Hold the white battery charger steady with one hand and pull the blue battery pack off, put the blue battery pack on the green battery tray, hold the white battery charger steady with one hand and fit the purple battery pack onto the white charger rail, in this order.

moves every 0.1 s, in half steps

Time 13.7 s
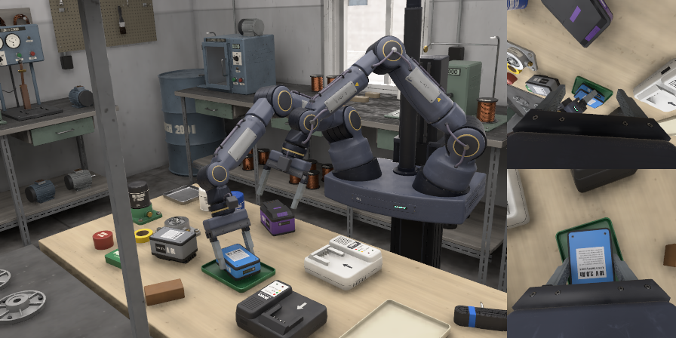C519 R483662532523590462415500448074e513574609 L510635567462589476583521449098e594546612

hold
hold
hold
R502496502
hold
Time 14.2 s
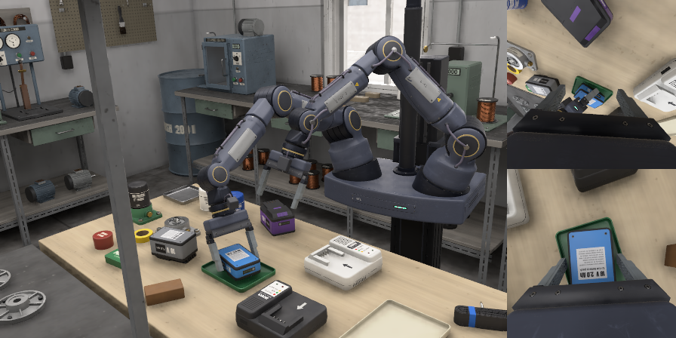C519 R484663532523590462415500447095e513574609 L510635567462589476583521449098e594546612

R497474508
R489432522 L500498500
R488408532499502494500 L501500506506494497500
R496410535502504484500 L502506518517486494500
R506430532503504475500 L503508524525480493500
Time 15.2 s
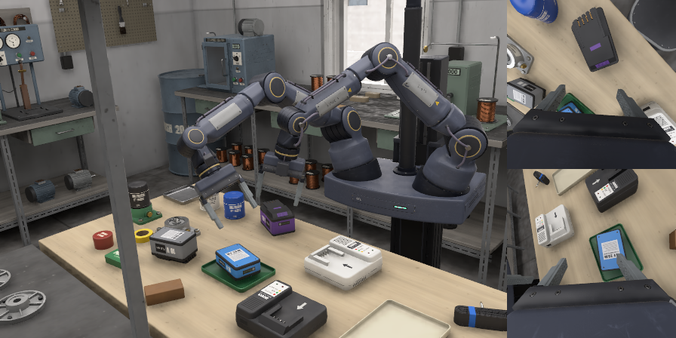C519 R486635544551577461417532455095e509566620 L511639578478598500596522485098e590550607

R522474515502506469500 L506506532529478490506
R522474515502506469500 L506506532529478490500
R520476514502506471500 L506506532527478491500
R520474514502506469500 L506506532527476491500
R520474514502506469500 L506506532529476490500
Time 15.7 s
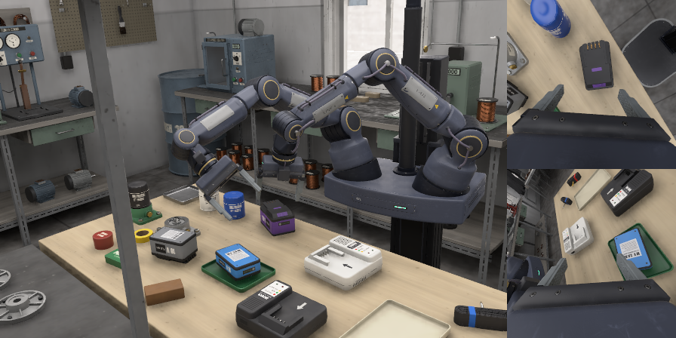C519 R491628548569560459427556461095e506569623 L512641586485596522598513512104e587552602

R520474514502506469500 L506506532529476490500
R520474514502506471500 L506504532527478493500
R520474516502506471500 L506504532529476492500
R516478512501504478500 L505502524523482493500
R509490505500502488500 L503500512
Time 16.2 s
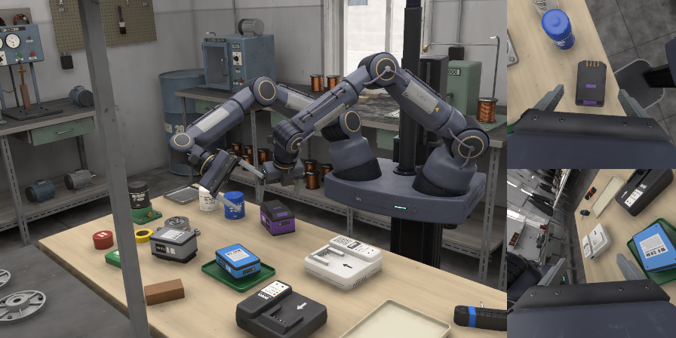C519 R494622551579544457440572465095e503570627 L512643593486590541595501532104e586554596

L502498504502498500500
hold
hold
L496532517
L492564531e474534515
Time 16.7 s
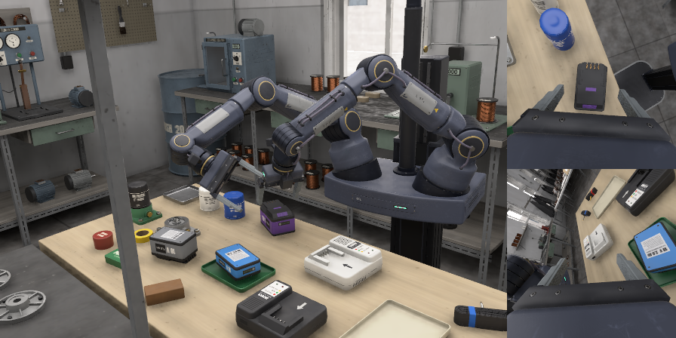C519 R495622551579543457442573465095e503571627 L512648596486590542595500532104e585555597

L492570533e472538518
L493558527
L495550525
L497544523
L498526514
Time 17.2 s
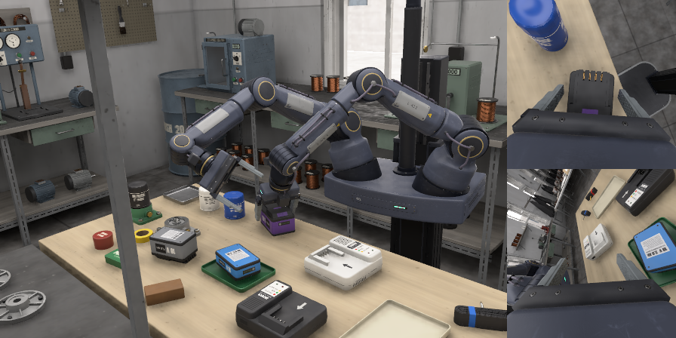C519 R494622551579543457442573465095e503571627 L509663603486590541595500532104e579564600

hold
hold
L504498500500498500460
L504498500500498500460
L502498500500500500460
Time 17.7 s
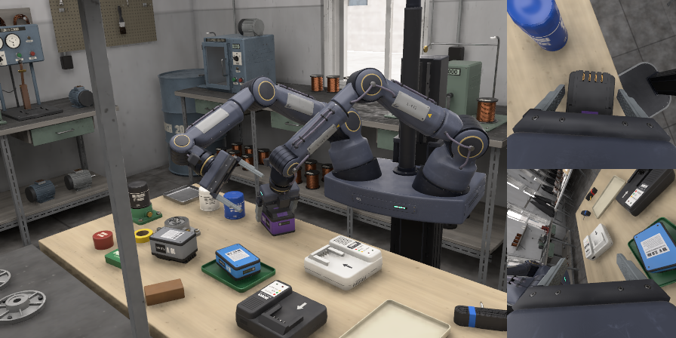C519 R494622551579543457442573465095e503571627 L509663603486590541594500533093e579565600

L502498500500500500460
L502498500500500500460
L504498501500500500460
L504498501500500500490
L504498501500500500490
L502498500500500500490
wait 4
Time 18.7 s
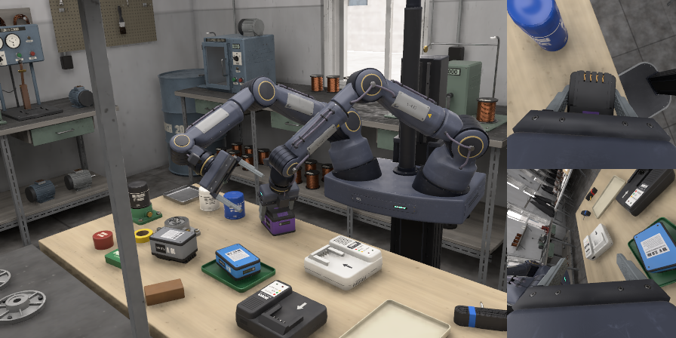C519 R494622551579543457442573465095e503571627 L509663603486590541594500533075e578565600

R504498500500500500509 L502450500
R506496499 L504404500500502502500
R514488502499502492500 L505382491497504510500
R523480505500504482500 L510392481496506519500e546440500
R529474504502506471500 L510414470495510527500
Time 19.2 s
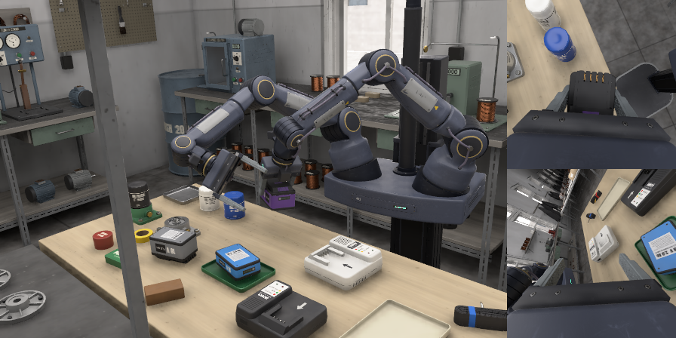C519 R497619552582535455448579467104e502570628 L510639600478589541595510529075e587552601

R535468504504506465500 L514440464492512531500
R535468506504506467500 L515458462492512533500
R531472506502506469500 L513464462492514533500
R523478503501506478500 L515470462492514533500
R514488502500504486500 L515472462492512533500
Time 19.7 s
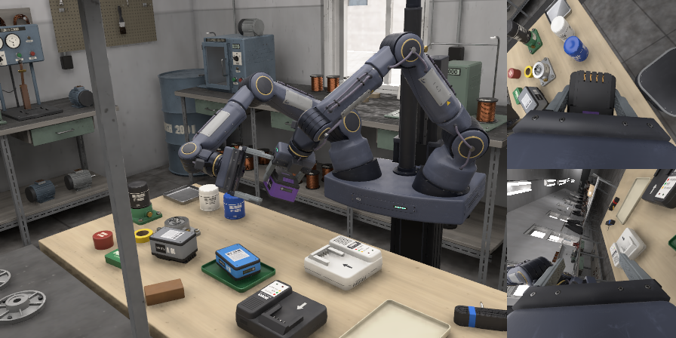C519 R505613552586513451469591471104e502568632 L513630590456581538590541516075e600541592

R512490502501502490500 L515472462492512533500
R510490503501502490500 L515470462492514535500
R510488503501502490500 L516470464492514535500
R512490502501502492500 L518472464492512535500
R512490500501502492500 L518472464492512535500
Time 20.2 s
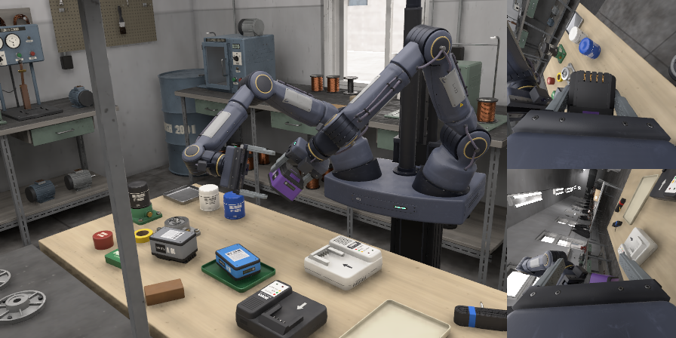C519 R507610553586506449477593473104e501567634 L516624580437567539574567503075e613536577

R512490500501502490500 L518470464490514533500
R510490503499502490500 L516470464490514535500
R510490503499502490500 L518470466492514535500e530508452
R510490503501502492500 L520470463492512535500e525510457
R510490503501502492500 L518470466492512535500e523514459
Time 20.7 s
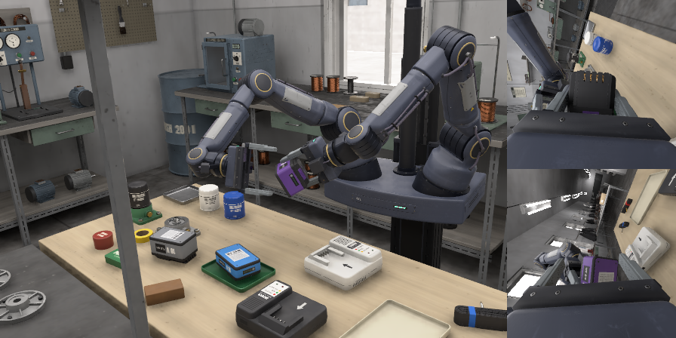C519 R509608553585498447486595473104e501567635 L521616569422545544545589489075e622538563

R512490502501502490500 L518470466492514535500
R510490503501502490500 L520470465490514535500
R510490503501502490500 L520470465490514535500
R510490503501502490500 L520468465492514535500
R510490501501500492500 L520470465492512535500
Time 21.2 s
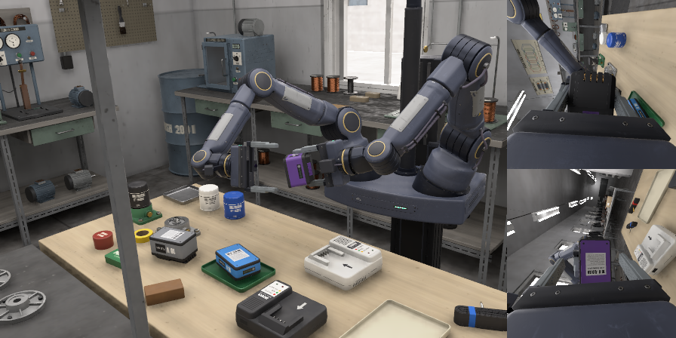C519 R511606554583490446495597474104e501566637 L526608559418522552512597477075e628542553

R510490501501500492500 L518472469494512533500
L512484482497508521500
R504498503500502498500 L505494495
hold
hold
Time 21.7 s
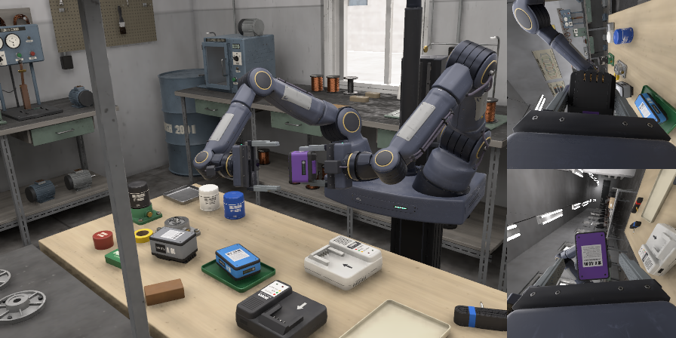C519 R512605554583487445498597475104e501566638 L527606556418513556499597475075e629546548

R502498500 L502496502
hold
hold
L502494504
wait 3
R530494482
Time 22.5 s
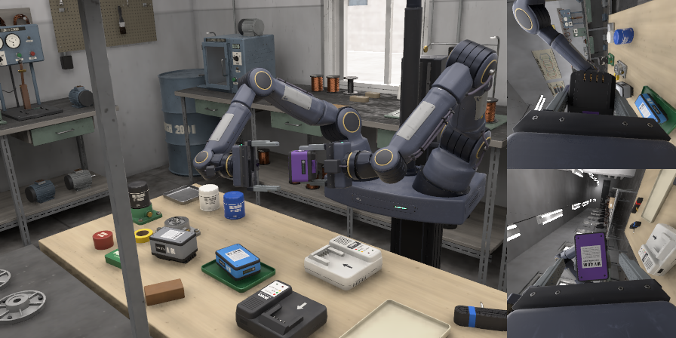C519 R512605554583487445498597475104e501566637 L527606556418513556499597475075e629545548

R558490465
R562488462
R553490469
R547490472500500500500
R543490474
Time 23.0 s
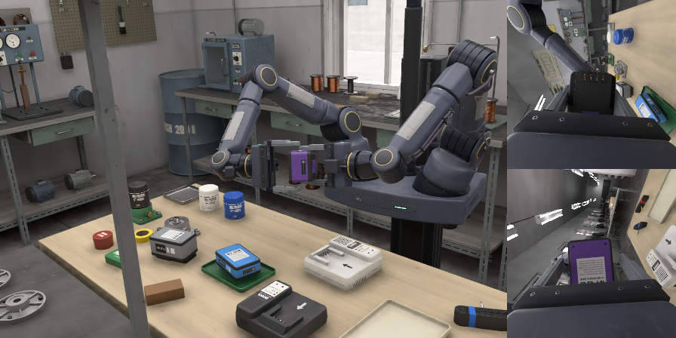C519 R526603544583487445498597475104e505563633 L527606556418513556499597475075e629546548

R527496487
R512498497
hold
R500498502500500500460
R500498502500500500460
R502498502500500500460
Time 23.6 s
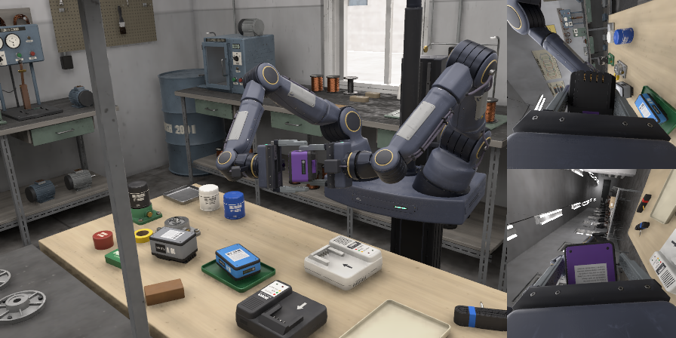C519 R529602542583487445498597475104e505562632 L527606556418513556499597475075e629545548

hold
hold
R502498502500500500460
R502500502500500500460
R502500502500500500490
R502500502500500500490
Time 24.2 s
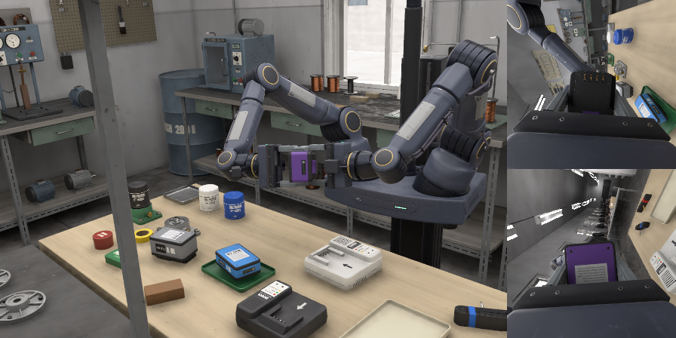C519 R530602542583487445499597475075e505562632 L527606556418513556499597475075e629546548

R502498502500500500490
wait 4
L502498500498500502520
hold
hold
R502498502
L502496502
L502500502500500500500
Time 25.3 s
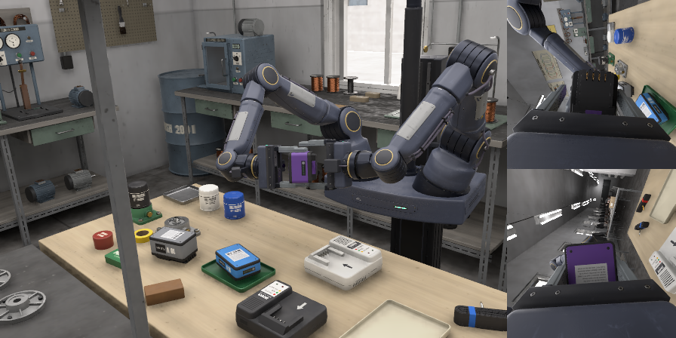C519 R530603542583487445498597475075e505562632 L527605556418513555498597475095e629545548

L502500502
hold
L525496487
L560490462
R509500495499498506500 L584492447496498499500
R517508488498496514500 L589504453489496493500
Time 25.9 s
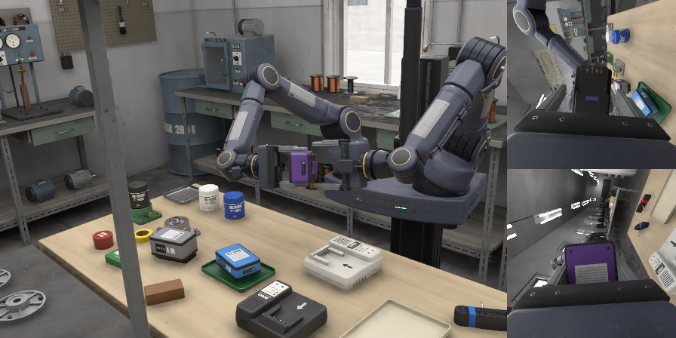C519 R530603542583488446497597474075e506562632 L538604549417514555499596474095e636543548

R522516483497494523500 L575518468483494490503
R528522478496492529500 L551532486476492487500
R531528474494490533500 L536538498474492483500
R531528474494488535500 L529536502474492483500e510476531
R529528474494488535500 L527536503474490485500
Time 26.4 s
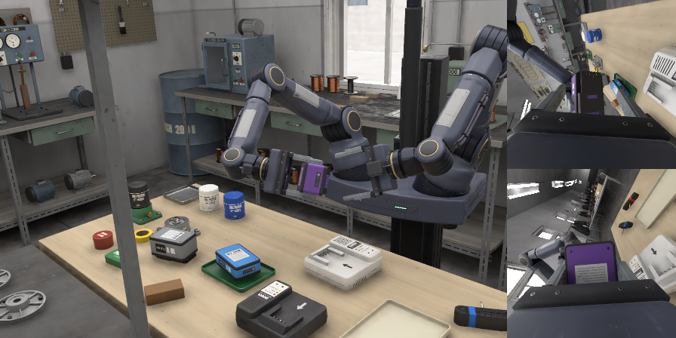C519 R537610535588510453473591468075e510562624 L551613544417535543514588455098e644537555

R529528474494490535500 L527536505474490485500
R527528474496490535500 L525536503474490483500
R527528474497490537500 L523536503472490483500
R527526474494490535500 L520534501472490483500
R525526475494490535500 L516532502474490483500
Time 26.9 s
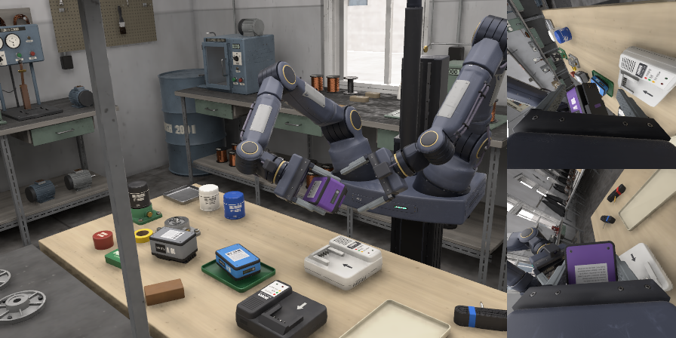C519 R544619528584538461448575459075e517559616 L558623545421556523531571436098e648532562

R525528475494490535500 L514532502472490483500
R525526475494490535500 L512530502472490483500
R523526475494490535500 L508528503472490483500
R523526475494490535500 L506528501472490483500
R521524475494490533500 L504526500472490483500
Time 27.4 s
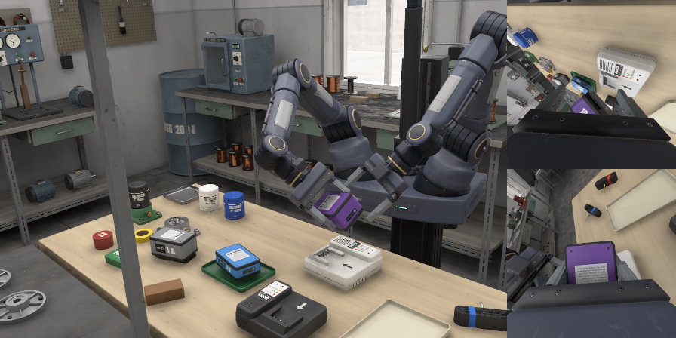C519 R551628520570562466430551449075e527557609 L560632545430571499547545424098e649530566

R519520477496490531500 L500524502474490485500
R518520480496492531500 L498522502476490485500e500518466
R519522477496492533500 L498522498474490483500e490520465
R521524473494490535500 L494520499472490483500e467516476
R521522471494488535500 L492520501470490484500
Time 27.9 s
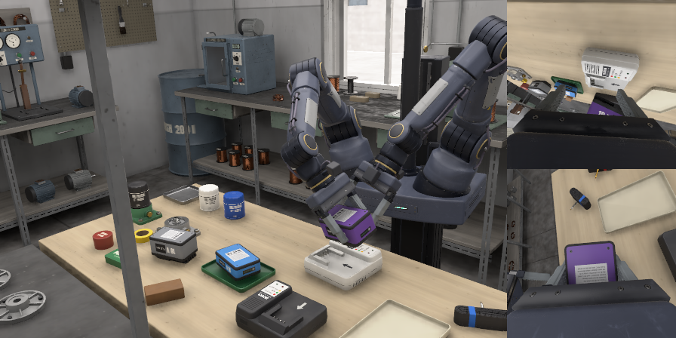C519 R557635512551580468424525440075e539556602 L560638544443578474559517421098e645534560

R521522473494490535500 L492518501470490484500
R521522475495490537500 L492520501470488484500
R519518475494490533500 L494518501472488483500
R512510486497494521500 L496510502483494490500
R504500498 L500502502494498497500
